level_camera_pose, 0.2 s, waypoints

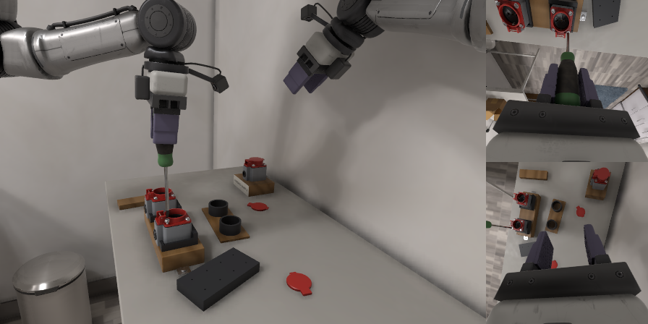R 121 26 643, -48 74 47, 70 -1 72, 50. L -132 116 510, -7 100 -3, 37 0 -93, 29. Base. Camera 372, 1 30 95, 100 -4 0
R530506411452574547570499572050 L467529377493600497537500407029 B500500500

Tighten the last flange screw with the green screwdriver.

R530507411 L467529377496600494580500439000
